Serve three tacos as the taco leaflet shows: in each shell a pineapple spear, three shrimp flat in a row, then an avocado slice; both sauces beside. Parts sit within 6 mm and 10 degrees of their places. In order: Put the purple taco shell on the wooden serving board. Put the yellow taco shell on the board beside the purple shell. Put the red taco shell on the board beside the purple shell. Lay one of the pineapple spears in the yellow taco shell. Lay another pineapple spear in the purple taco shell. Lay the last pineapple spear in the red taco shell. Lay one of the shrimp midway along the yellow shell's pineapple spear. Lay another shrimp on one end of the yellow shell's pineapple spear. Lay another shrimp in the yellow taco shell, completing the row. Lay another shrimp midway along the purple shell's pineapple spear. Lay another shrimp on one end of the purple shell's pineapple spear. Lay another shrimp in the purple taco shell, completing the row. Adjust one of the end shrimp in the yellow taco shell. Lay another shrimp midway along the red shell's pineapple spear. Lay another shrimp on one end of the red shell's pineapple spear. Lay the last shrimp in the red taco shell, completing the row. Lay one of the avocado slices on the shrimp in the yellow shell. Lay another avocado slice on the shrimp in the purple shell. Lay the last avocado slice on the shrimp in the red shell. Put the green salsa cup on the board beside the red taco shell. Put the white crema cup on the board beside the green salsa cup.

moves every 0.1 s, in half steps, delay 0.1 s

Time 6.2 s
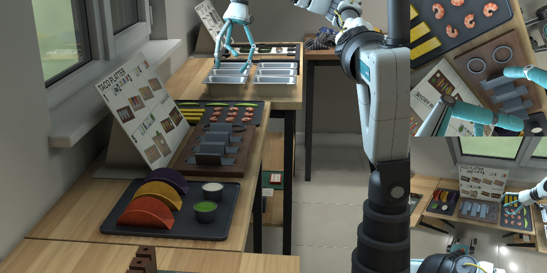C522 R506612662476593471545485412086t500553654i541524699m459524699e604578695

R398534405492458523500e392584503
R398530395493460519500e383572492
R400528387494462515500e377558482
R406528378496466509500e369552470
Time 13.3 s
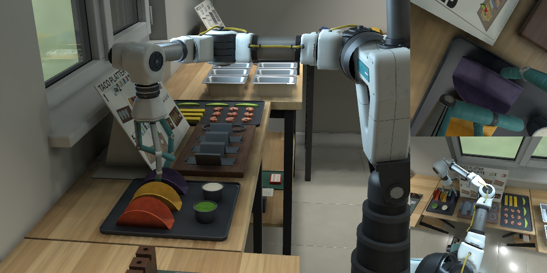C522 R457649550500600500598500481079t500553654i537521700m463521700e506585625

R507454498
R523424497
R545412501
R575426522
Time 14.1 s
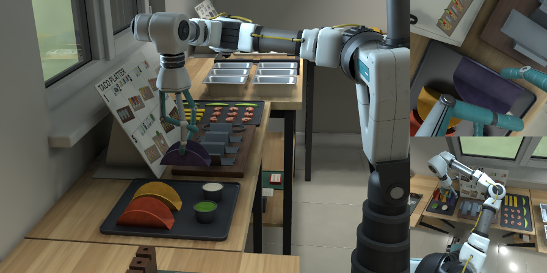C522 R476632563499600500598501482080t500553654i537521700m463521700e513579642

R574500644
R563500647
R553500647e602506622
R542500632e597506602
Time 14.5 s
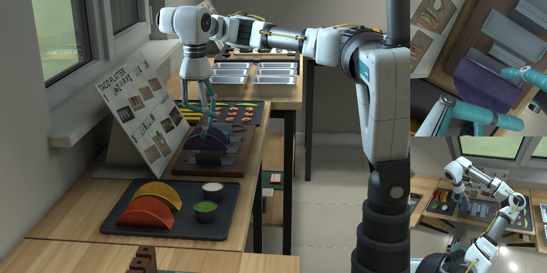C522 R488633588499600499598501482080t500553654i537521700m463521700e528581665

R533498611
R523498574
R512498542
R506498516
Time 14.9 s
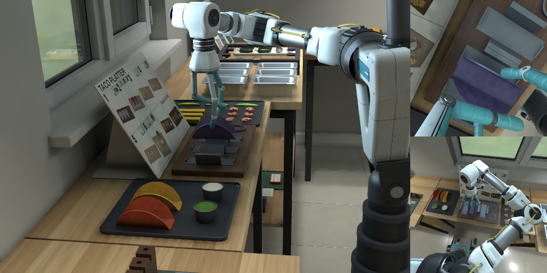C522 R492633604499600499598500482080t500553654i537521700m463521700e540582676

R503498505
hold
hold
hold
R500508500
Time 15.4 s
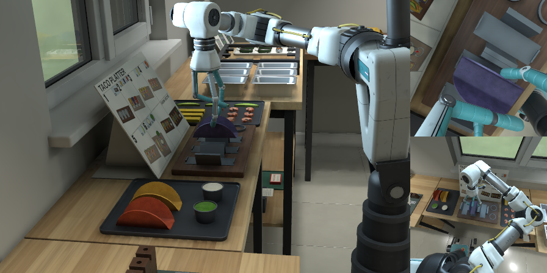C522 R493633605500600500598500482080t500553654i537521700m463521700e540582676

R500520502
R500534502
R500542500500498500500
R500542498
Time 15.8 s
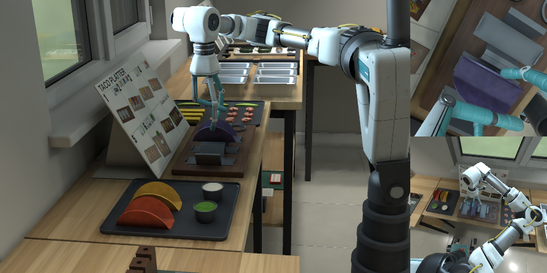C522 R492638605500600500598500482080t500553654i537521700m463521700e541584677

R500536498
R502526499500500502500
R502516499
hold
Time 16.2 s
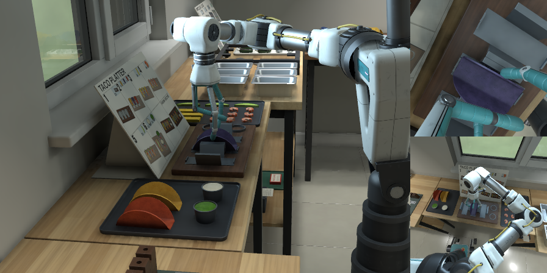C522 R492644606499600500598501483080t500553654i537521700m463521700e542587677

hold
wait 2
Ri504502500m496502500
Ri505503500m495503500
hold
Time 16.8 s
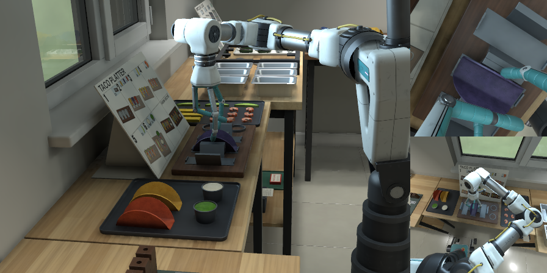C522 R492644606499600500598501483083t500553654i540523700m460523700e542587677

Ri501501500m499501500
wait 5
R500488498i500500499
R501476496m501500499
R501468496
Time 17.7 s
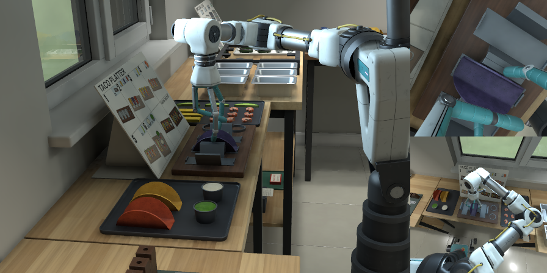C522 R492643605499600500598501483086t500553654i541524700m459524700e542586677

R499468494
R493478480
R483488459
R467494424
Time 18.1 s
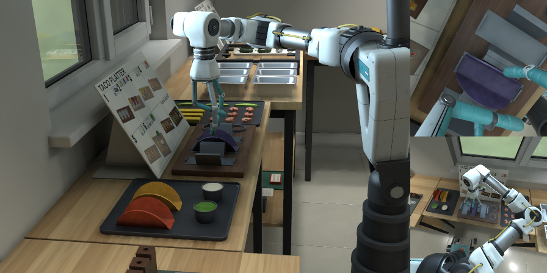C522 R491639604499600499598501482085t500553654i541524699m460524699e539585675

R451498395e418492422
R439500372502498500500e405490401
R431500360e404490386
R431502353e411494377
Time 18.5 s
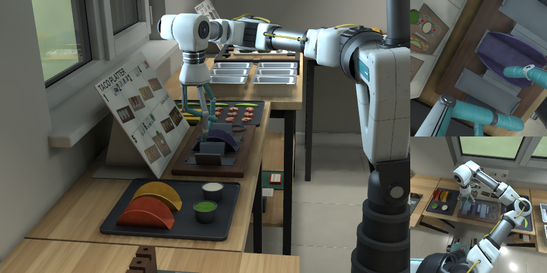C522 R482639586500600500599500483085t500553654i541524699m460524699e522583658

R431504353500498500500
R431508353
R431508353
R431510353
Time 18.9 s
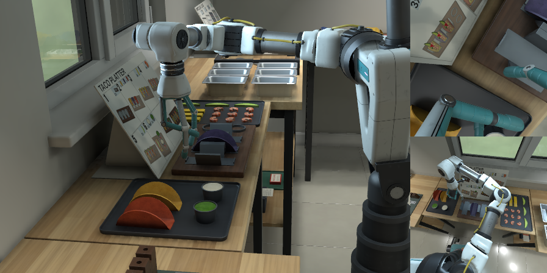C522 R469640561501600501599499484085t500553654i541524699m460524699e509582634

R434510358499498504500
R441508372
R450506393
R465504425
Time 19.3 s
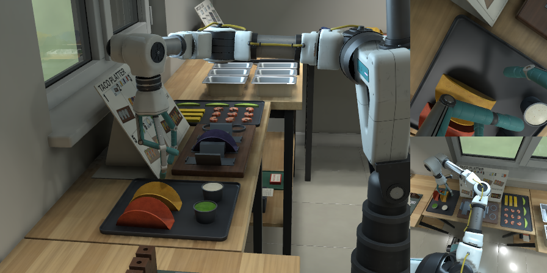C522 R458642537501600501599499485085t500553654i541524699m460524699e503581610

R480502456
R492500482500500502500
hold
hold
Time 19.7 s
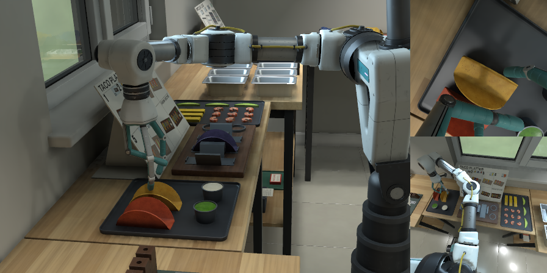C522 R454643530500600500599500485085t500553654i541524699m460524699e502581604

hold
R501508496
R499518494
R499526494
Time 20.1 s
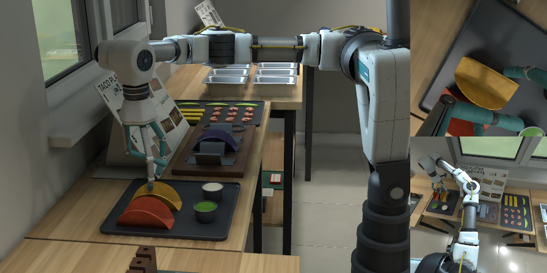C522 R453644530500600500599500485085t500553654i541524699m460524699e502582603

R501526496
R502522499
R502514499
hold
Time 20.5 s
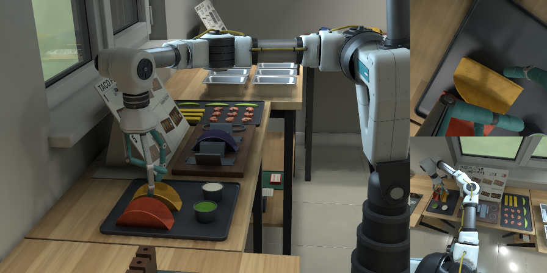C522 R453649530500600500599500485085t500553654i541524699m460524699e502584603

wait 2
Ri496497500m504497500
hold
Ri496498500
Ri496498500m504498500
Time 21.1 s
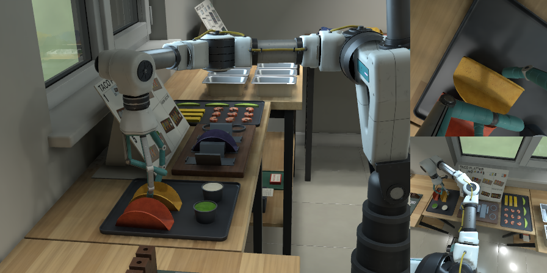C522 R453649529500600500599500485081t500553654i539521699m462522699e502584603

Ri495499500
Rm504499500
Ri494500500m505499500
Ri493500500m506500500
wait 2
R502478499
R506454501
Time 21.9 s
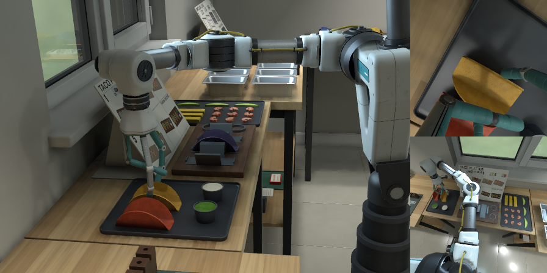C522 R453649529500600500599500485080t500553654i537522700m462521700e502584603

R513426514
R525414533
R543426562
R559450588
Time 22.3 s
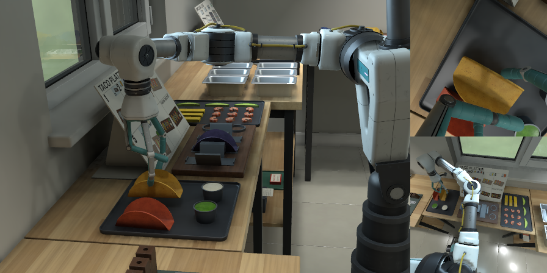C522 R456637533500600500599500485080t500553654i537522700m462521700e503578609

R570476610
R578490620
R581498625500502498500e543504636
R583500625e555490637
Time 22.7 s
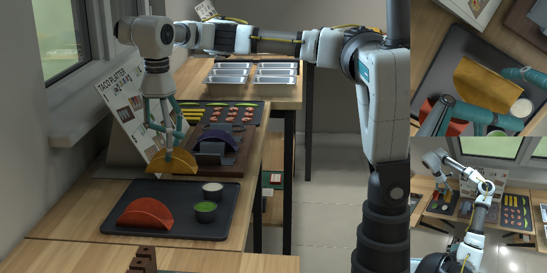C522 R467633552499600500599501485080t500553654i537522700m462521700e508578633

R583500623e564488633
R582500621
R572500608
R561500589
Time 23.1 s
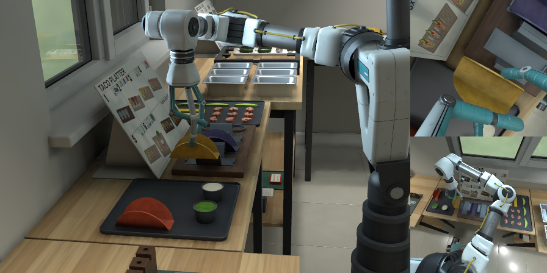C522 R481633574499600500599501484080t500553654i537522700m462522700e520577655

R543500560
R524500535
R511498513
hold
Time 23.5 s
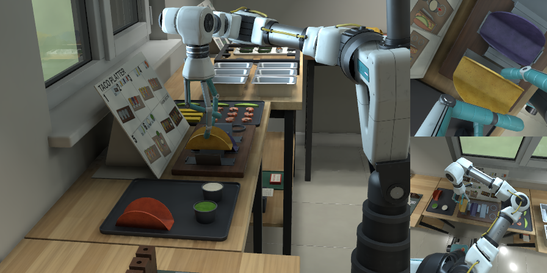C522 R488633584499600500599501484080t500553654i537522700m462522700e526578662

hold
R502498499
R502498499
hold
R502504499
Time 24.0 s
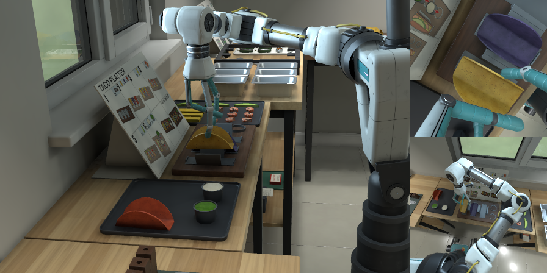C522 R488633584500600500599500484080t500553654i537522700m462522700e526578662

R500512498500502500500
R500526498
R500538498
R502544499
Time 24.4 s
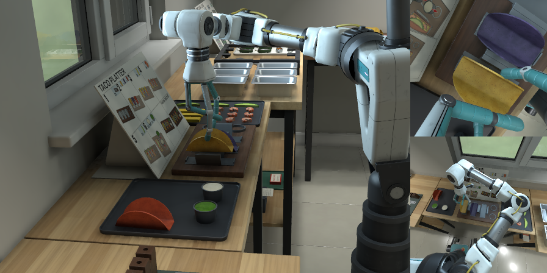C522 R488637585500600500599500483080t500553654i537522700m462522700e526580663

R502540499
R502530499
R500520498
R500510498
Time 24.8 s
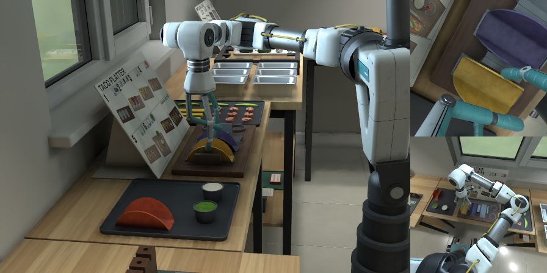C522 R488643585500600500599500483080t500553654i537522700m462522700e526583663

hold
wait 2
Ri503502500m495503500
Ri504503500
Ri505503500m495503500
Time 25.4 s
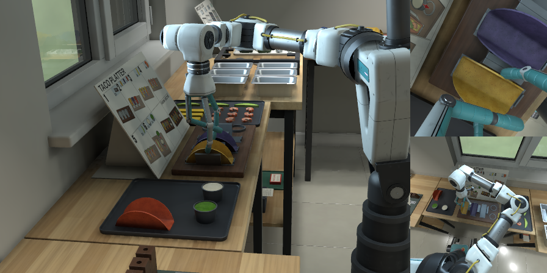C522 R488644585500600500599500483082t500553654i538522700m460523700e526583663

Ri502501500
Ri500499500m499500500
hold
hold
Rm501500500
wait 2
R503488497
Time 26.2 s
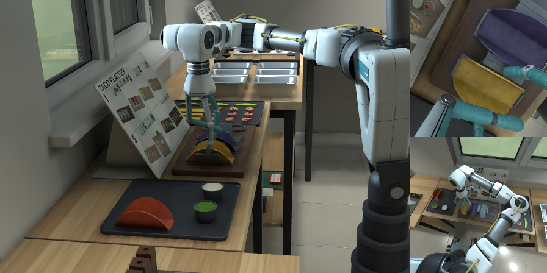C522 R488644585500600500599500483086t500553654i541523700m458524700e526583663

R503478497
R503468497
R499468494
R493476480
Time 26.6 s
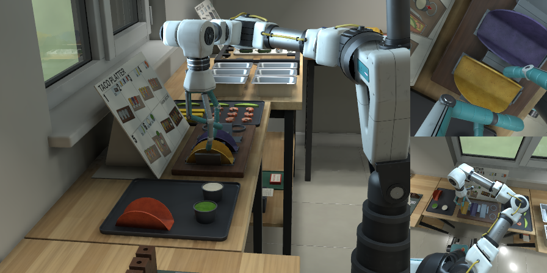C522 R488640584500600500599500483086t500553654i540523700m458524700e526581663

R481488460
R467496426
R451498395500502500500
R441500372e431488386
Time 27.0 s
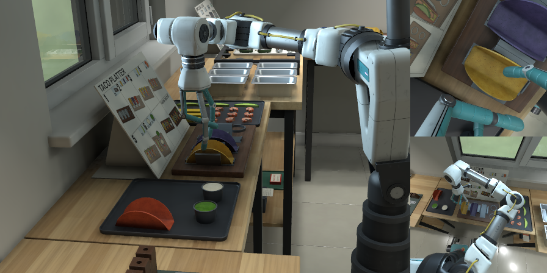C522 R483639574500600500599500483086t500553654i541523700m458524700e519580653

R433500360
R432502356500502502500
R430504355
R430508355500502502500
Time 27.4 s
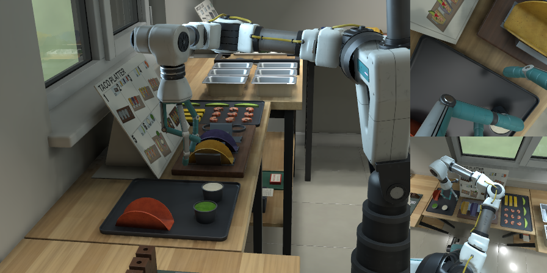C522 R470640550501600500598499482086t500553654i540523700m458524700e507578629

R430508355500502502500
R432510356499502504500
R434508358499502504500
R440508374499502504500
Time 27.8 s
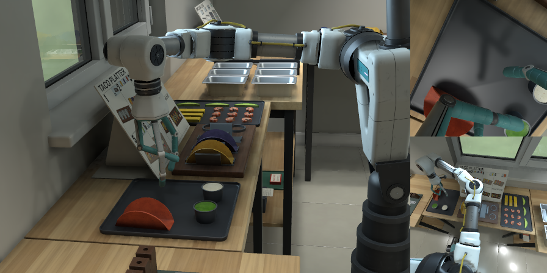C522 R458642525501600501598499481086t500553654i540523700m458524700e502578601

R449506395499502504500
R466504428
R481502458
R492500482
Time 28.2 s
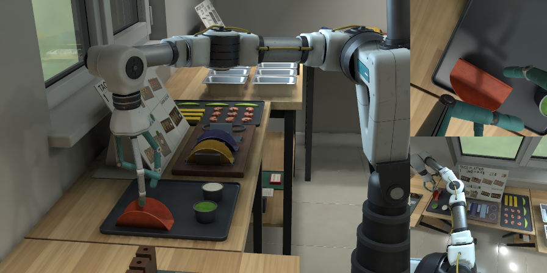C522 R451643511501600500598499480086t500553654i540523700m458524700e504578581

R498500493
hold
hold
hold
hold
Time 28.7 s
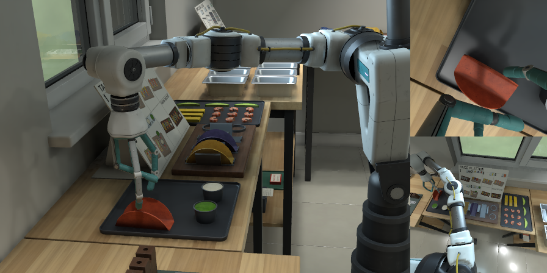C522 R450643510500600500598500480086t500553654i540523700m458524700e504578581

hold
R502498500
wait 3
R502508499500504500500
R501518496
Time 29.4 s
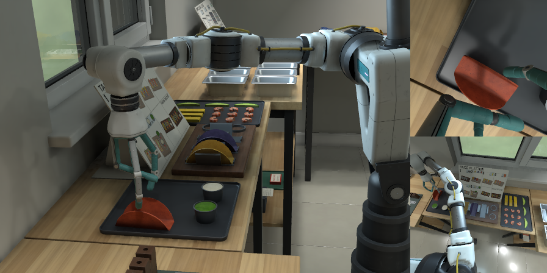C522 R450643510500600500598500479086t500553654i540523700m458524700e504578581

R499526496502504500500
R501526496
R501520496
R502514499500502500500
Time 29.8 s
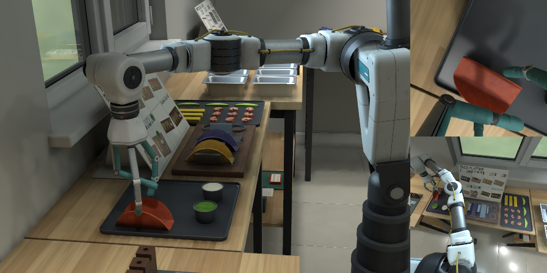C522 R450648510500600501597500478086t500553654i540523700m458524700e504581580

hold
R502502499
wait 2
Ri495497500m505497500
hold
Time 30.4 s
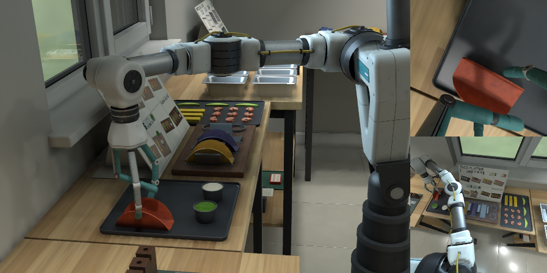C522 R449649510500600501597500477086t500553654i540523700m458524700e504581580

Ri495497500m505497500
Ri497498499m505497499
Ri497499499m506497499
Ri496499499
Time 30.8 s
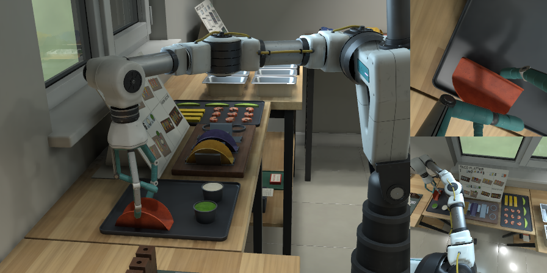C522 R449649510500600501597500477079t500553654i537520700m462521700e504581580

Ri494500500m506499500
Rm507500500
Ri493500500
hold
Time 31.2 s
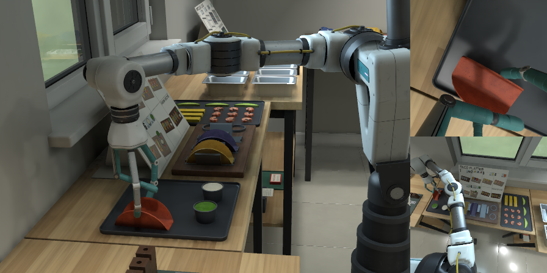C522 R449649510500600501597500477079t500553654i537521700m463521700e504581580

hold
R502470499
R505442503
R512408519
R521394542
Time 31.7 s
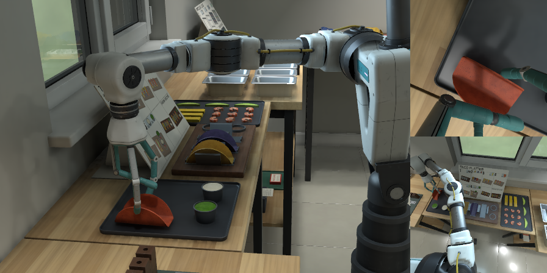C522 R450643510500600500597500477079t500553654i537521700m463521700e504577581

R532410578500498500500
R545440610
R555472637
R562488651500498498500
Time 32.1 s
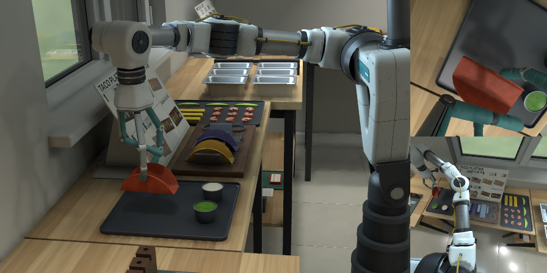C522 R455629524499600500598501478079t500553654i537521700m463521700e503571602

R565496656
R566498658500496498500
R564500658
R565500656
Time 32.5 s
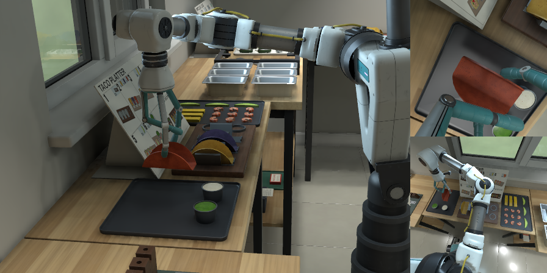C522 R466629551499600500598501479079t500553654i537521700m463521700e509573632

R565500656503498497500
R565498656
R565498656501498496500
R565498656501496496500
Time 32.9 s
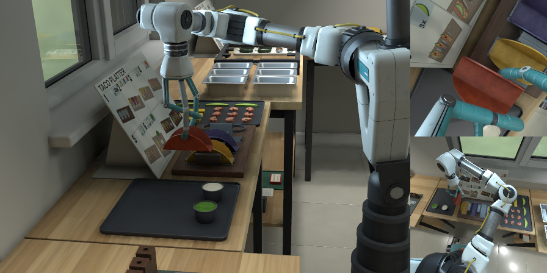C522 R477629579499600500598501481079t500553654i537521700m463521700e522576657

R565498656
R563498653
R560498649502498499500
R557498637
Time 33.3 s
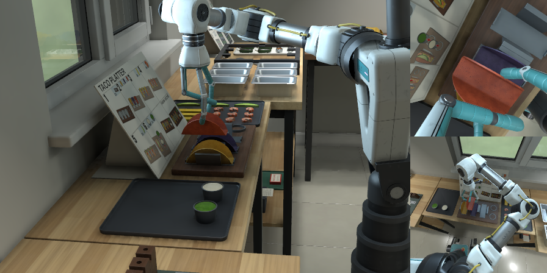C522 R488629606500600500598500482079t500553654i537521700m463521700e542579677

R546506608
R535514576e579506546
R521520542e549504526
R510520519e529504515
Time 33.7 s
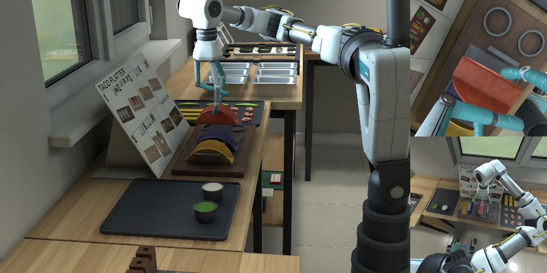C522 R496631625500600500599500483079t500553654i537521700m463521700e556580686

Re513508507
hold
R500500498500498500500
hold
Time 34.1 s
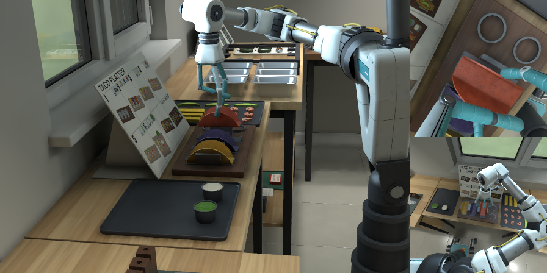C522 R496633626500600501599500483079t500553654i537521700m463521700e557581686

hold
hold
R503508497
R503518497
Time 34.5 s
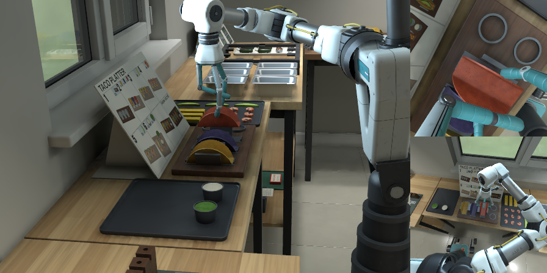C522 R496633626500600501599500484079t500553654i537521700m463521700e557581686

R503534497500502500500
R503542497
R503542497
R502536499
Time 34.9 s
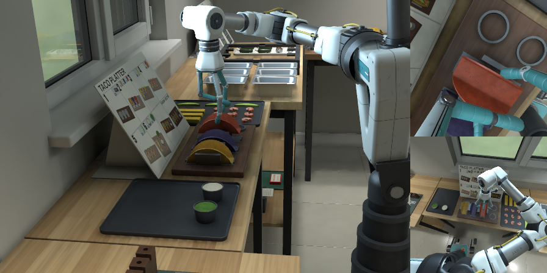C522 R496640626500600501599500483079t500553654i537521700m463521700e558584687

R500524498
R503514497
R501506496
hold
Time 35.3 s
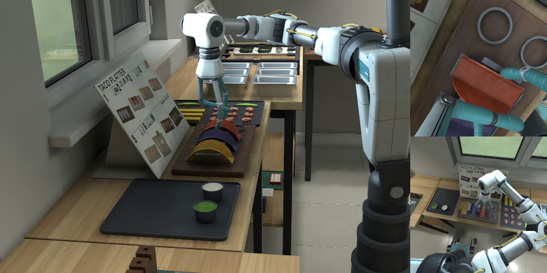C522 R496644626500600500599500483079t500553654i537521700m463521700e558585687

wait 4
R503496497
hold
hold
hold
Ri504502500m496502500
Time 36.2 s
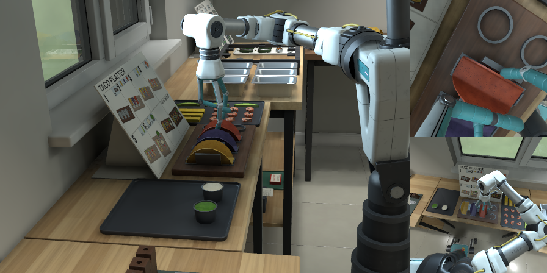C522 R496644626500600500599500483079t500553654i537521700m463521700e558585687

Ri505503500m495503500
hold
Ri501501500m499501500
hold
Ri499499500
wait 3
R501486496
